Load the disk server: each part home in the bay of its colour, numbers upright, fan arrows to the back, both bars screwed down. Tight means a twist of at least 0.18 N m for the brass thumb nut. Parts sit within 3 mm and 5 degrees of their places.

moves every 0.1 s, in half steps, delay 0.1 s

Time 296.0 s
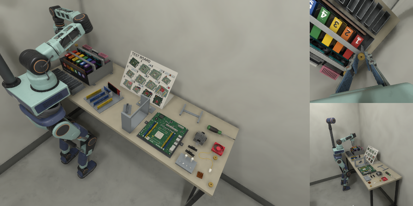C548 R338706576500600500405500468025e402626517

R502500501500538500500e501498498
R502500501500568500500
R500500500500594500500e497484498
R500500500500610500500
R502500501500616500500e492478497
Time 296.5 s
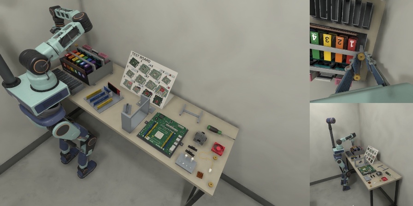C548 R338706576499600500403499526024e402624517

R502500501498614499500
R502500501498616499500e488478499
R500500500498614499500
R502500501498614499500e486476499
R500500503498616499500
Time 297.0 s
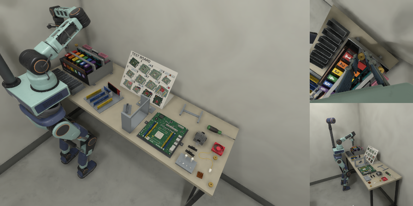C548 R338706576499600500478500598024e399617516

R500500503498614499500e484476498
R500500503498614499500
R500500503498614499500e482474496
R500500503500614500500
R500500503500616500500e479472494
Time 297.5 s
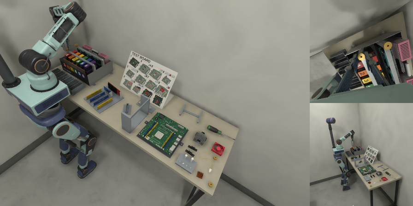C548 R338706576500600500576500565024e395610515

R500500503500616500500
R500500503500616500500e477472494
R500500503500614500500
R500500503498616499500e472474496
R500500503498616499500
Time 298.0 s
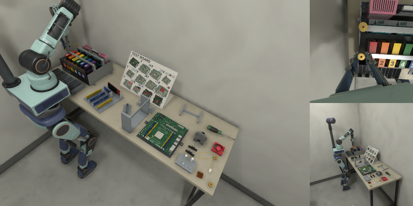C548 R338706576499600500593500463024e389602513

R500500503501616498500e471474495
R500500503501614498500
R502500504500616497500
R502500504498614499500e467478494
R500500503500616500500
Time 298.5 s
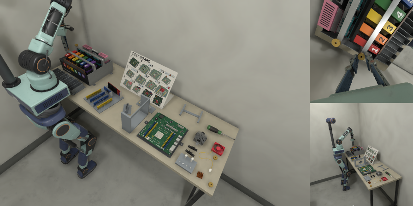C548 R338706576500600499510499400024e380595512

R500500503501608498500e468480493
R500500503500590497500
R500498503500566500500
R502498504500532500500
hold
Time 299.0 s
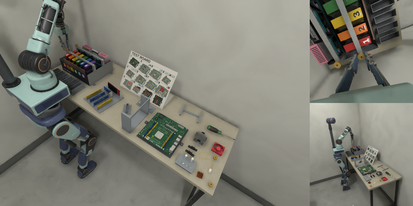C548 R338706576500600500434499425024e373591510

hold
R500500500500500500500
hold
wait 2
R500500500500498500511
hold
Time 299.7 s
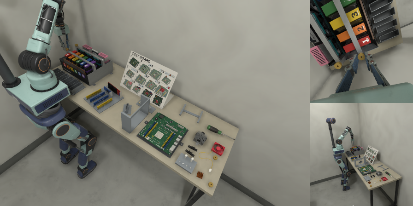C548 R338706576500600499433499426024e372591510

hold
hold
R500500500500494500500
R502500501500468500500
R502500501500438500500
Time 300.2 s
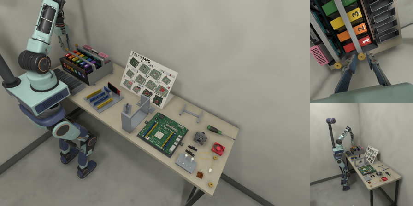C548 R338706576500600499435499424036e373591510

R502500501500412500500e529516505
R499500502502394501500
R500500500502388501500
R500500500500386500500e533524506
R500500500500386500500
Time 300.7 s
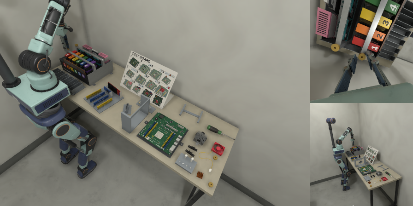C548 R338706576500600500513500401036e379594511

R500500500500384500500e532528507
R498500499500384500500
R500502500500386500500
R500502500500386500500e529530508
R501500498500386500500
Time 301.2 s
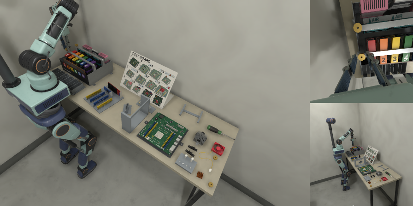C548 R338706576500600500594500466036e388602513

R500500500500386500500
R500500500500384500500e523530506
R500502500500388500500
R501502498500386500500e518530506
R498500499500384500500
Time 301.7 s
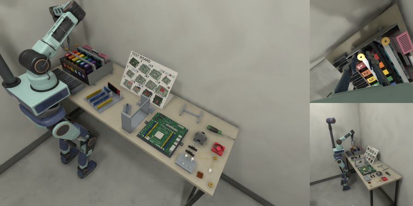C548 R338706576500600500574500567036e394610515

R500500500500386500500e516530505
R502500501500386500500
R500502500500386500500e515528504
R498500499502388501500
R500500500500384500500e512528504
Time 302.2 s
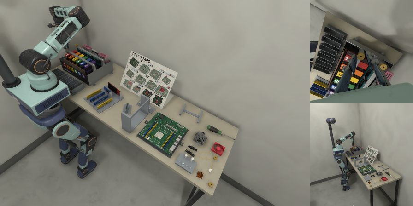C548 R338706576500600500475500597036e399617516

R500500500500384500500
R500502500500384500500
R500500500500386500500e508524503
R500500500500390500500
R500502500502404501500
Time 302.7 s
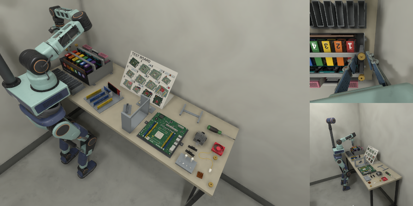C548 R338706576500600500403500522036e401624517

R500500500500430500485e504514501
R500500500500464500500
R499500502500488500500
hold
R502500501500508500500
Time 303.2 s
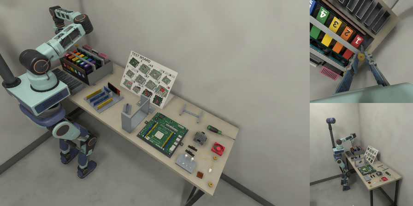C548 R338706576500600500405500468025e402627517

R502500501500534500500
R500500500500562500494
R500500500500590500500e497486498
R500500500500606500500
R500500500498612499500e495482496
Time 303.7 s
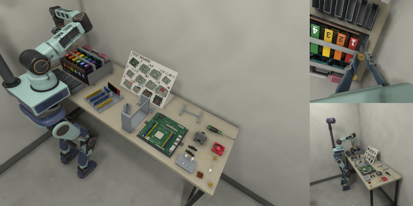C548 R338706576500600500401500511024e402625517

R500500500498616499500
R500500500498616499500e490476497
R500500500498616499500
R500500500498614499500e487476497
R499500502498616499500
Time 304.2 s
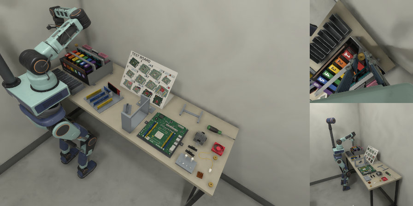C548 R338706576499600500463500593024e399618516

R499500502498614499500e484474498
R500500503498614499500
R500498503500614500500e482474496
R500498503500616500500
R500498503500618500500e481474495
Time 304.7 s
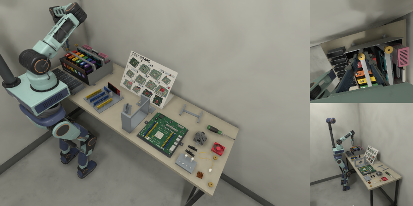C548 R338706576500600500565500576024e395611515

R500498503500614500500
R500498503500614500500
R500498503500614500500e475474496
R502498504500616500500
R502498504500616500500e472474496
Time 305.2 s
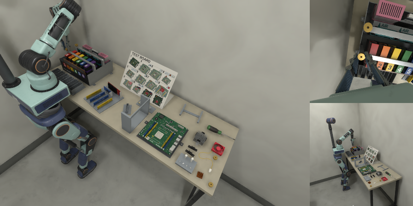C548 R338706576500600500597500477024e389603513

R502498504500616497500
R502498504500616497500e468474495
R502498504501614498500
R502498504501612498500
R502498504501616498500e467478494
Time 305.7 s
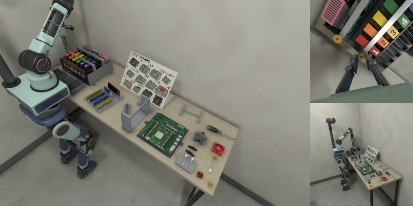C548 R338707576499600500525500403024e381596512

R502498504500612497500
R502498504500594500500
R502498504500572500500
R502498504500540500500
hold
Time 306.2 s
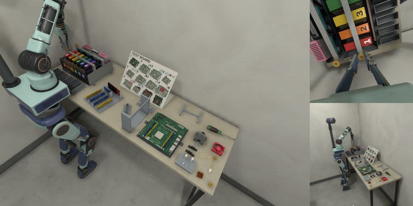C548 R338707576499600500437499422024e373591510

hold
R500500500500500500500
hold
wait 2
R500500500500498500511
hold
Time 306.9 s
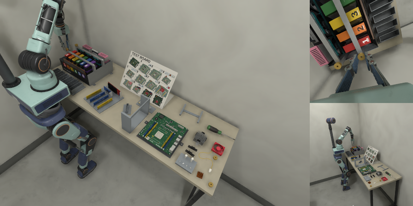C548 R338707576499600500433499426024e373591510

R500500500500500500500
hold
hold
hold
R500500500500496500500
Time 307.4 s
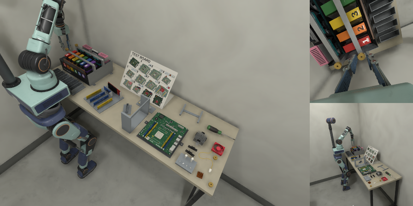C548 R338707576499600500433499426036e373591510

R502500501500476500500
R502498501501452498500
R502498501501428498500
R500500500500408500500e531518506
R500502500500400500500
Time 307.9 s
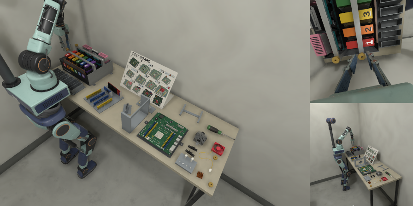C548 R338706576500600500462500408036e375592510

R502500501500400500500
R498500499500398500500e532524507
R500500500500400500500
R500500500500402500500
R500500500500400500500e525524507
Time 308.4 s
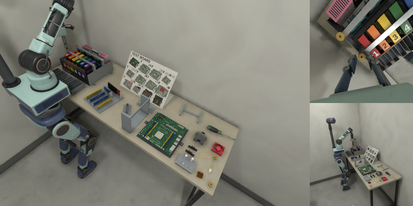C548 R338706576500600500554500416036e383597512

R500502500500398500500
R502502501500398500500
R498500499500402500500e525528507
R498500499500400500500
R503500500500402500500
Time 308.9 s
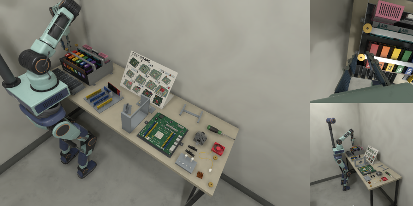C548 R338706576500600500600500496036e390604514

R500500500500404500500e518526506
R498500499500416500500
R500502500500432500500
R500500500500460500500
hold
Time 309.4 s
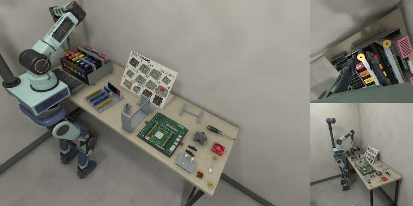C548 R338706576500600500571500571036e395610515

R500500500
R500500500500500500481
hold
R500500500
hold
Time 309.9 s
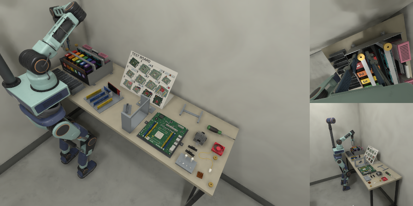C548 R338706576500600500566500575026e395610515

hold
hold
R502500501500506500500
R502500501500542500490e494494501
R502500501500584500500
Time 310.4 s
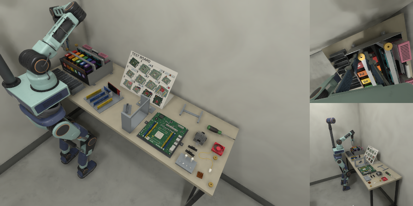C548 R338706576500600500567500574024e395610515

R502500501498606499500e480476497
R502500501498608499500
R502500501500608500500e478474496
R502500501500608500500
R500500503500584500500
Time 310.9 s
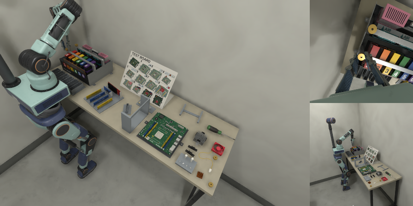C548 R338706576500600500600500491024e390604514

R500500503500562500500e485486496
R500500503500550500500
R500500503500546500500
R500498503500546500500e488492499
R500498503498548499500
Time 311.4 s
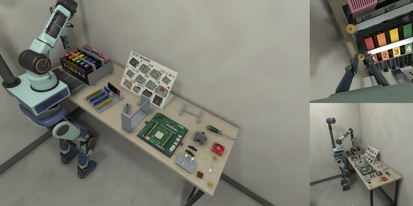C548 R338707576499600500576500435024e386599512

R500498503500546497500
R500498503501546498500
R500500500500494500500
hold
hold
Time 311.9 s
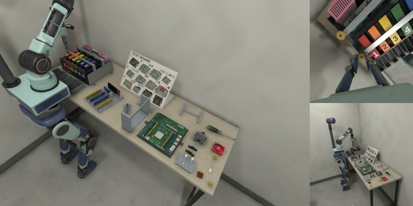C548 R338707576500600500554500416024e383597512

hold
hold
R500500500500508500500
R500500500500518500500
R500500500500524500500
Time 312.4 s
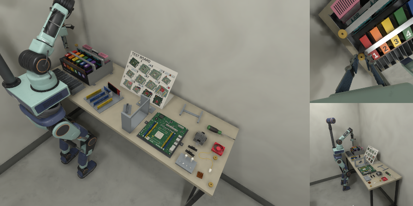C548 R338707576500600500555500416024e383597512

R500500500500522500500
R500500500500514500500e502502501
hold
hold
R500500500500504500511
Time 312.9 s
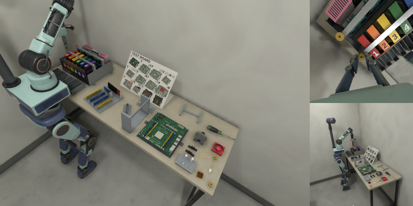C548 R338707576500600500545500411024e382597512

hold
hold
hold
hold
hold
R500484500
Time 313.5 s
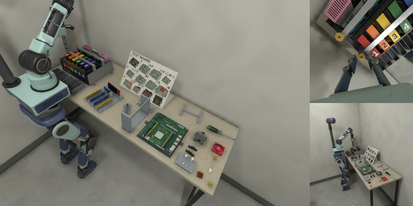C548 R338707576500600500544500410035e382597512

R500468500
R505448494
R514440485
R535448462
R558464439e541454435
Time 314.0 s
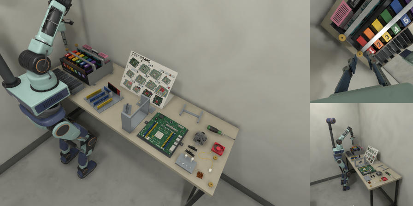C548 R340695573500600500544500410035e383591507

R574482421499500502500
R582494412
R584498408e533456412
R585500407e529460411
R584500408e519464411
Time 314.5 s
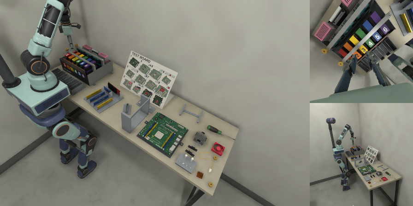C548 R362691551499600500544501410035e393577485

R579500412e509468413
R568500426e504476427
R553500442e500482444
R538500461e498488463
R524500476498500499500e499494479
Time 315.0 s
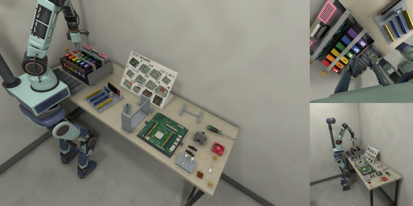C548 R380692530499600500544500410035e395569463

R511502489
hold
hold
hold
hold
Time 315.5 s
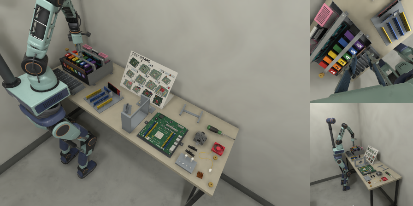C548 R382692528500600499544500410035e395568460

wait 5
B500497500
B500494500
B500490500
R502500501 B501487500
B501485500
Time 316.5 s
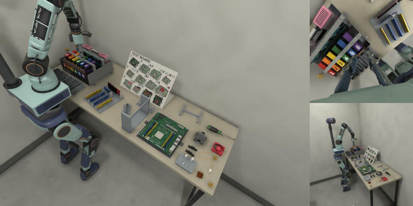C548 R385692527500600499544500410035e397568459

B501482500
B500479500
B500477500
B501474500
B501471500
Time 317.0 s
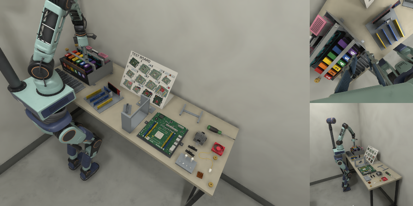C548 R394692521500600499544500410035e406569454

B501470499
B501469499
B501466500
B501465500
B501463500
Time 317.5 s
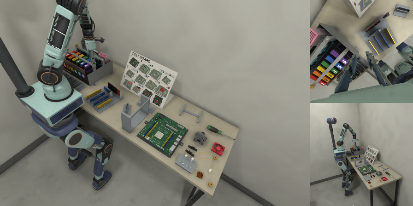C548 R409692512500600499544500410035e421569444

B501463500
B502461500
B502461500
B501461500
B501462499
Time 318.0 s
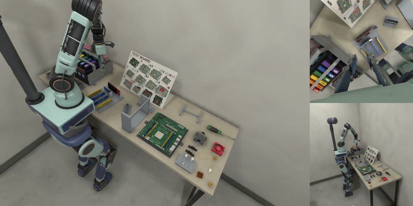C548 R427692500500600499544500410035e439569433

B501462499
B501462500
B501462500
B501464500
B501466500
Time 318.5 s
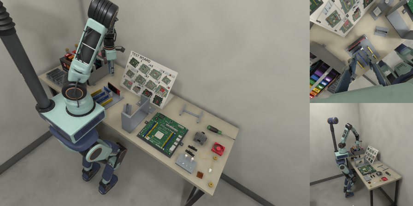C548 R445692489500600499543500410035e456569422

B501467500
B501468500
B501471500
B501473500
B501475499
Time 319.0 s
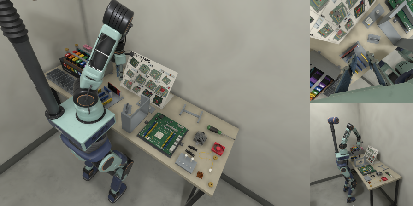C548 R460692480500600499543500410035e471569412

B501478499
B501480500
B501483500
B500486500
B500489500
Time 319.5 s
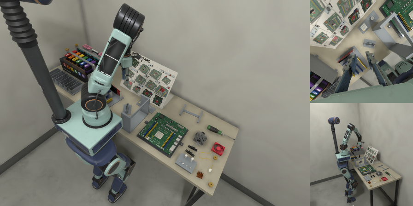C548 R469692474500600499543500410035e482569406

B500492500
B500495500
hold
hold
hold
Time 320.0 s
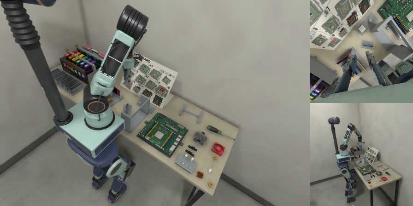C548 R472692472500600499543500410035e485569404

hold
R501500498500500500507
R509500489500498500500
R521500476500494500500
R540500458500488500500
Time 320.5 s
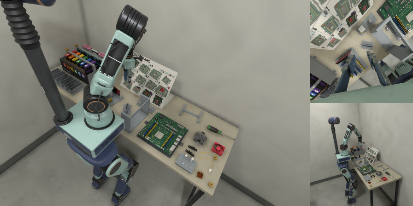C548 R473692470500600499544499410042e484568403

R556500442500484500500e502492443
R569500425500478500500e502494426
R579500412500472500500e504496417
R581500409500470500500e507502414
R584500408498468499500e511510412
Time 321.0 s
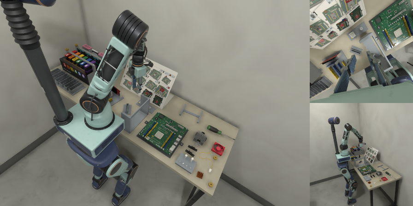C548 R491692451499600500562500421042e485567386

R584500408498466499500e515520410
R581502409498466499500e516526411
R583504407498464499500
R584504408498462499500
R583504410498460499500
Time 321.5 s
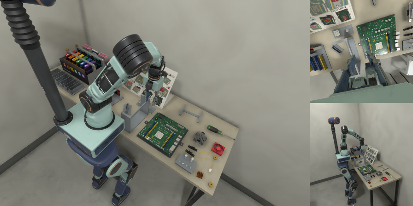C548 R513692427499600500584501446042e489573360

R584506408498460499500e509546421
R584508408500460497500e508550425
R584510408498458496500e506550431
R583510407497458498500e507550439
R584512408498458499500e508552448
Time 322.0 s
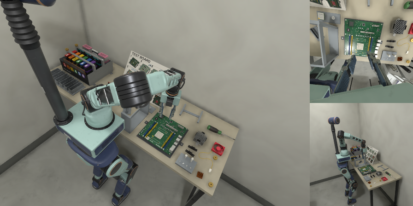C548 R536694402500600500598500482042e491586338

R584514408498458499500e509552453
R584516408498458499500e512554459
R581518409498458499500e514554465
R583520410498458499500e517554472
R583522410497458498500e520554478
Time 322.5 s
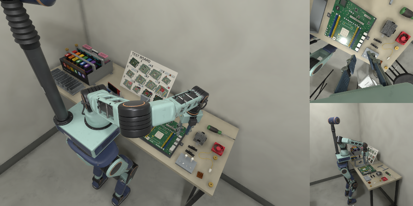C548 R558698377499600501598501522042e493601324

R582524412497460498500e524554483
R582530412498462499500e527556488
R581534413498462499500e532558495
R579540415498464499500e534558501
R578544419500466497500e538558510
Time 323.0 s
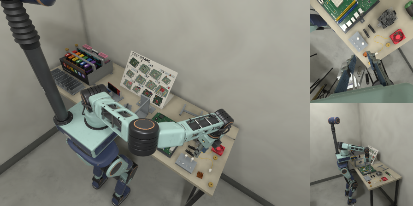C548 R580705353499600501583501556042e500617320

R574554421500466497500e542562515
R571564426497468498500e545570520
R562578437497472498500
R551586451497476498500
R533582470497480498500
